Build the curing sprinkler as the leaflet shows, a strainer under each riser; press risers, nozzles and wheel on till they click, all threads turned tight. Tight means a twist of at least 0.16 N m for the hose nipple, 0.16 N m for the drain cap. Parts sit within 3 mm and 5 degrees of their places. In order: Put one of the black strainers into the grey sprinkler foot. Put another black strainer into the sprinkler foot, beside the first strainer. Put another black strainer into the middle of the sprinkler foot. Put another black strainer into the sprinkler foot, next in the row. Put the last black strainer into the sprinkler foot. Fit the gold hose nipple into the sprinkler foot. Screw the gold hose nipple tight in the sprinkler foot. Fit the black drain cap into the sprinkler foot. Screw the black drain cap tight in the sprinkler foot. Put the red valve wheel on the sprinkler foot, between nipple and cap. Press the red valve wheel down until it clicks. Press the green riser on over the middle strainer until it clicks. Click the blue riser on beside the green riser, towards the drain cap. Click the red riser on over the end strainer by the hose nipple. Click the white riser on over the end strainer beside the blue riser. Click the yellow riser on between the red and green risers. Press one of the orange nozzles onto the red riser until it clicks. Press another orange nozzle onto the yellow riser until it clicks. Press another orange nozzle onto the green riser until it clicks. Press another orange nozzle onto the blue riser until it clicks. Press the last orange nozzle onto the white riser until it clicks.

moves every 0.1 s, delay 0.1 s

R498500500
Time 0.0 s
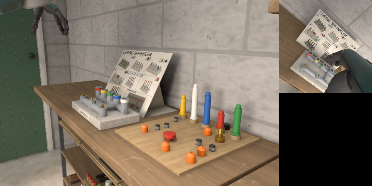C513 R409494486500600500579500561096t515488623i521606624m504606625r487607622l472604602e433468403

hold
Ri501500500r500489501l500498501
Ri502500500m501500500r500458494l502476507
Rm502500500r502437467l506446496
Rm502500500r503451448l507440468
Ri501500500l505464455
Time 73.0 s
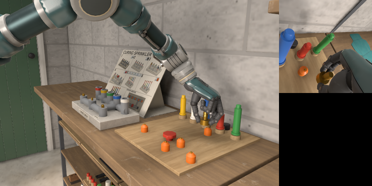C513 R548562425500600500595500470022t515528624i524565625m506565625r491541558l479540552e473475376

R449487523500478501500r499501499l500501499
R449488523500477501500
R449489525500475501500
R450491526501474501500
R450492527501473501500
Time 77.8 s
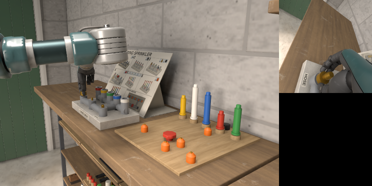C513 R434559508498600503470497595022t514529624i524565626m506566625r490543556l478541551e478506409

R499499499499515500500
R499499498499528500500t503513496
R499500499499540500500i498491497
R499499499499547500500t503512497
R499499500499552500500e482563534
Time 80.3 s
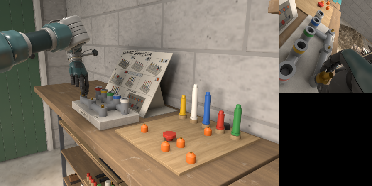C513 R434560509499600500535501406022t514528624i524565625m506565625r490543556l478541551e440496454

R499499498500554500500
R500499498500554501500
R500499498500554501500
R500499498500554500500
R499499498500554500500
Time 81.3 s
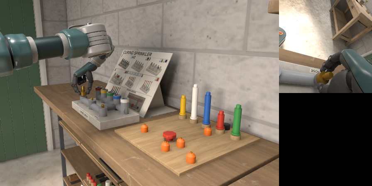C513 R434560509499600500402499479022t514528624i524565625m506565625r490543556l478541551e462503436

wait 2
Rt501507498i499495499m500497499
Rt500501500i500499500m500499500
Rt500499500i500501500m500501500
Rt500499500i500502500m500502500
Rt500498500i500502500m500503500
Rt500498500i500503500m500503500
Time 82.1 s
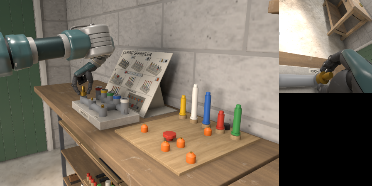C513 R434560509499600500400499490025t514526625i524566626m506566625r490543556l478541551e464503434

Rt501493500i500506500m500506500r500498502l500499502
Rt501494500r500498506l500498505
Rr500500505l500499504
Rt500499500r500500503
Rr500500502l501500502
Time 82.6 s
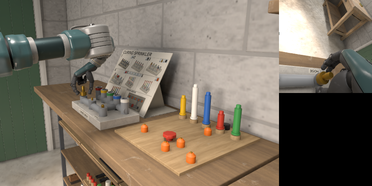C513 R434560508499600500400499490039t515520625i524573626m506573625r490541561l478540556e464503434

Rr500500502
Rr500500502
Rr500500502l500500502
R499499499500496500500r500500502
R499499499500486500500
R499499499500472500500r500499501l500500501
R499500499501458499500r500499501
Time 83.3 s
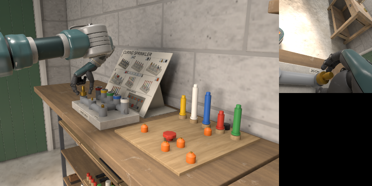C513 R434560508499600500403499478039t515520625i524573626m506573625r490541565l478540559e462503436

R498500499501450499500l501499501
R498499499500446499500
R498499498499445500500e458499531
R499499498500445500500e464491523
R499498498500446499500e472486515
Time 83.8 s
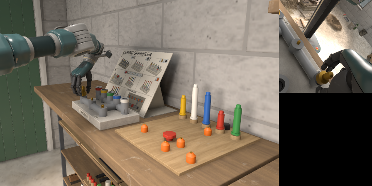C513 R434560509498600500455500411039t515520625i524573626m506573625r490540566l479539560e445502452

R499498498500446499500
R499499497500445499500
R500499498500445499500e500484496
R500498498501446499500
R499498498500446499500
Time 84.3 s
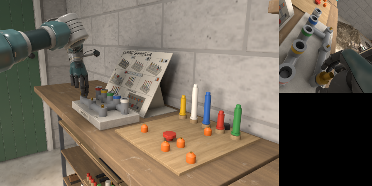C513 R434560509499600500547501412039t515520625i524573626m506573625r490540566l479539560e439494454

R499500498500446500500e521495484
R499500499500446500500
R499499498500447500500e532508477
R499499498500447500500e536517474
R499500498501446500500e539523469
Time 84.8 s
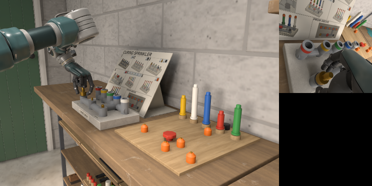C513 R433560508499600500599501487039t515520625i524573626m506573625r490540566l479539560e450491445

R500500499501446500500e538526465
R499499499501446500500e536530462
R500499498501447500500
R500499498501446500500
R500500498501446500500
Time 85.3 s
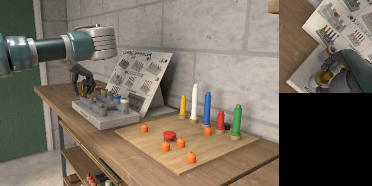C513 R434560508499600500569500572039t515520625i524573626m506573625r490540566l479539560e469504427

R500500499501447501500
R500500499500449501500
R500500499501453501500
R500499500501461501500
R500499500501472501500
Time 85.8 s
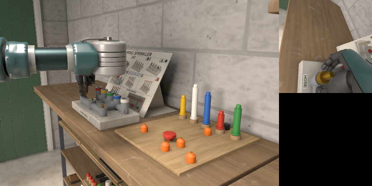C513 R434560508500600500488500599039t515520625i524573626m506573625r490540566l479539560e477514412

R500499500500485501500
hold
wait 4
R499500498
hold
hold
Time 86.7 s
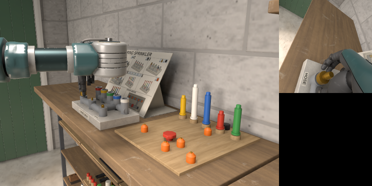C513 R434560508499600500469500595039t515520625i524573626m506573625r490540566l479539560e477514410

hold
Rt500505500i500495500m500496500
Rt500510500i500494500m500490500
Rt500505500i500494500m500495500
Rt500505500i500494500m500494500
Rt500502499i500498499m500498499
Rt501506498i499497498m500496498r500500499l500501498
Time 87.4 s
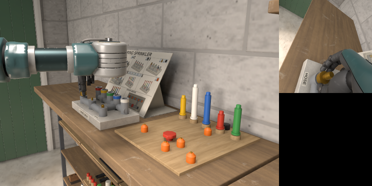C513 R434560508499600500469500595025t515527625i524567626m506567626r490540566l479539560e478514410

Rt501510497i499495498m500494497r500500497l500500497
Rl501500497
R499499498500503500500t501509498r500500497l501500497
R499499498500513500500i499494499r500500497
R499500498500524500500t501510498m500494498r500500497l500500498
R499500498500537499500t501511497i499493498m500493497r500500497l500500498
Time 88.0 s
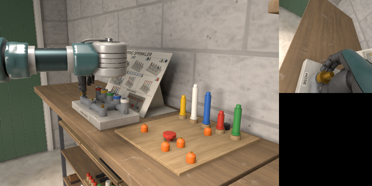C513 R434560508499600500476500597022t515529624i524567625m506566625r490540562l479539555e478514410

R499500498500545499500m500493498l500500498
R499499499500551499500t502511497r500501497l500501498
R499499499500553500500e483479534
R499499499500554499500l500501499
R500498499500555499500r499501499l500501499
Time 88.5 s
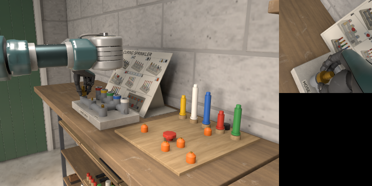C513 R434560508499600500550500586022t514530624i524566625m506566625r490540557l479540552e473509420

R499499499499555499500e468481544
R500498499499555500500
R500498499500554500500r500502499l500501499
R500499499500554499500e467493533
R499498499500554499500
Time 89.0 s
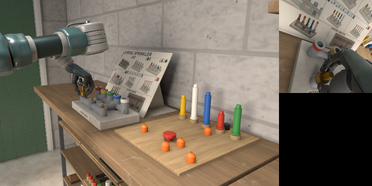C513 R434560508499600500598501518022t515529624i524566625m506565625r490541557l478541551e459501440

R499498499500554500500
R500499499500554500500e472499521
R500499498500554500500e472493519
R500498498500554500500e474492516
R500499498501554500500e479496513
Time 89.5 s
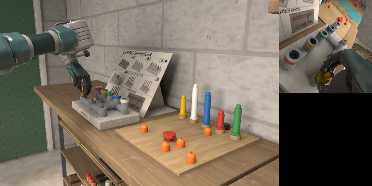C513 R433561508500600500565500424022t514528624i524566625m506565625r490543556l478542551e444499452

R500499498501554500500e486502510
R500498498501554500500
R500499498500554501500
R500499498500554501500
R500499498501554500500t503513497i499495499
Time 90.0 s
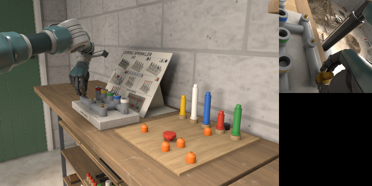C513 R434561509500600500486500401022t514528624i524566625m506565625r490543556l478542551e440500454

R500499497501554500500
R500499497501554500500
R500499497501553501500
R500499498501544501500e535511466
R499499498501532501500
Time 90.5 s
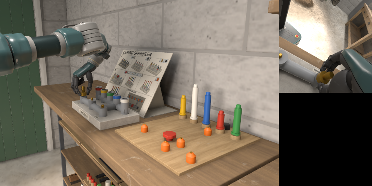C513 R434561509500600500408500461022t514529624i524566625m506565625r490543556l478542551e457502441

R499499498501518500500
hold
hold
hold
Rt502506499i499497500m500497499
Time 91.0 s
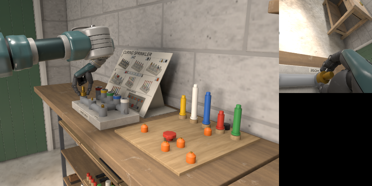C513 R434561509500600500400500491022t514529624i524566625m506565625r490543556l478542551e464504434

Rt499500500i500499500m500499500
Rt500499500i500501500m500501500
Rt500499500i500502500m500502500
Rt500499500i500503500m500503500
Rt500498500i500503500m500503500
Rt501493500i500506500m500506500r500499504l500498503
Ri500504500l500499503
Rr500498507l501498506
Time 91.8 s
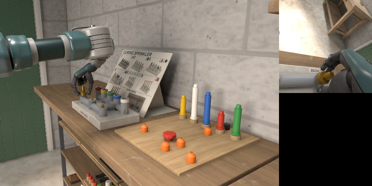C513 R434561508500600501400500491032t514524624i524571625m506571626r490543557l478541551e464504434

Rl501500503
Rr500501503l500500503
Rr500500502l500500502
Rr500500502
hold
R499499498500494500500r500499501l500500501
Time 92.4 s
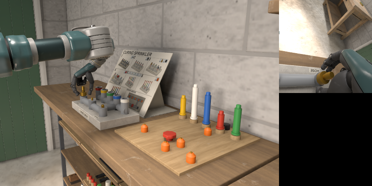C513 R434561509500600501400500491039t515520624i524573625m506574626r490541565l478540558e464504434

R499499498500484500500
R499499499500471500500
R499499499500458499500l501499501
R499499499500449499500
R498499499500446499500
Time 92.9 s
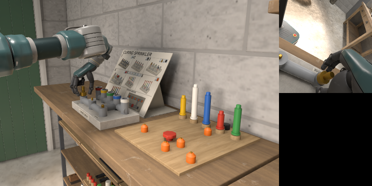C513 R434561509500600501415500447039t515520624i524574625m506574626r490540566l479539559e457504442

R498499498499445500500e459497530
R499499497499445499500e464489523
R499498498500445499500e472484516
R499498498500446499500
R500498498500446499500
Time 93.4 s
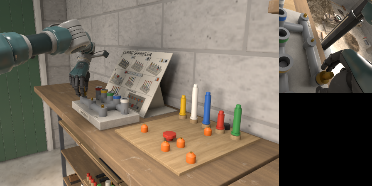C513 R433561509499600501494501400039t515520624i524574625m506574626r490540566l479539560e440499454

R500499498500446499500
R500499498500446499500e507485492
R499499498500446499500
R499499498500446499500
R499499498500446500500e525499482
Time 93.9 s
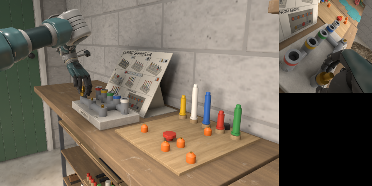C513 R434561509500600501577501437039t515520624i524574625m506574626r490540566l479539560e442492451

R499500498499446500500e532509477
R499500498500446500500e536516473
R499499498501446500500e538523469
R499499499501447500500e538527465
R500499499500447499500
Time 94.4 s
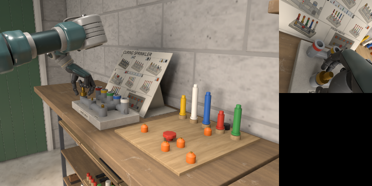C513 R434560508499600500596501526039t515520624i524574625m506574626r490540566l479539560e459496439

R500500499500446500500
R500500498500446500500
R501500498501446501500
R500500498501447501500
R500500499501449501500
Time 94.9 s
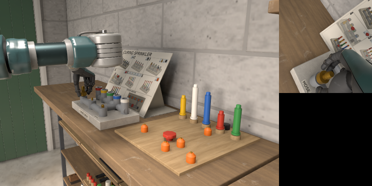C513 R434560508500600500535500594039t515520624i524574625m506574626r490540566l479539560e474509419

R500500499501454501500
R500499500501462501500
R500499500500473501500
R500499499500487500500
R499499499500496500500
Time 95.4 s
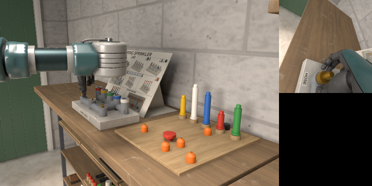C513 R434561508500600500470500595039t515520624i524574625m506574626r490540566l479539560e478514410

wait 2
Rt500502500i499498500m500498500
Rt500507500i499492500m500492500
Rt500503500i500497500m500498500
Rt501506499i500497499m500497499r500500499l500500499
Rt500503500i500496500m500496500r500501500l500501500
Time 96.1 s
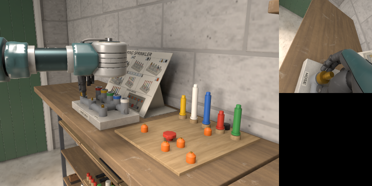C513 R434560508500600500469500595029t515524624i524568626m506569626r490540566l479539560e478514410

Rt500504500m500495500l500500501
Ri500501500m500499500r500500501l500500501
Rt500501500i500498500m500498499
Rt501506498i499495499m500495498r500500499l500500498
Rt501512497i499492498m500492497r500500497l501500497
Rt501513496m500492497
R500500498500508500500i499493498m500492497r500500497l501501497
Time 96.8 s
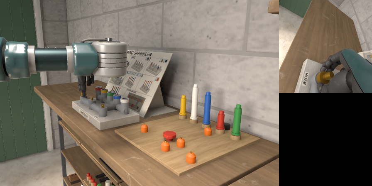C513 R434560508500600500469500595023t515528624i524565625m506566625r490540565l479539558e478514411

R499500498500520501500r500500497
R499500498500533500500r500500497l500500498
R499500498499542500500r500500497l500500498
R499500498499549500500
R499500498499553500500t501512497r500501497l500501498
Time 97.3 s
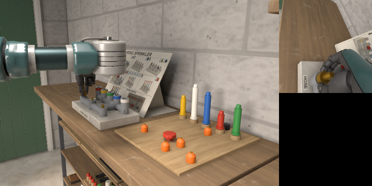C513 R434561508499600500509500600022t515529624i524565625m507566625r490540560l479540555e477513413

R499499499500554499500e480479538
R499499499499554499500
R499499499499555499500r499501498l500501498
R499499499499555499500
R499499498499554499500e467487538
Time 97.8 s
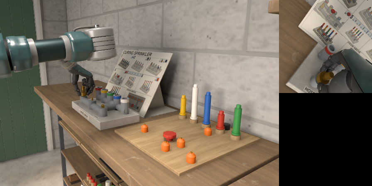C513 R434561508499600500585501552022t515528624i524565625m507566625r490541557l478541552e466504431

R499499498500554500500m499493498r500502499
R500499498500554500500
R499499498499554500500e469498527
R499499498499554500500e469496525
R499499499500554500500e471495521
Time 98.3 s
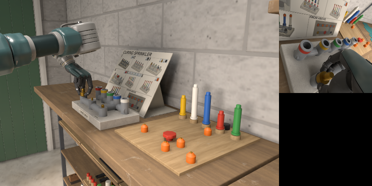C513 R434561508499600500592501461022t515528624i524565625m506565625r490543556l478542551e451500447

R500499498500554500500e474494517
R500499498500554500500e476496516
R500499498500554500500e483501511
R499499498500554500500
R499499498500554500500
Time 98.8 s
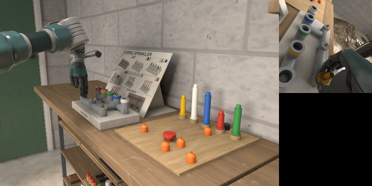C513 R434561509499600500531500405022t515528624i524565625m506565625r490543556l478542551e439498455

R500499498500554500500
R500499498500554500500
R500499498500554500500e528502480
R500499498501554500500
R499500498501554500500e542506465
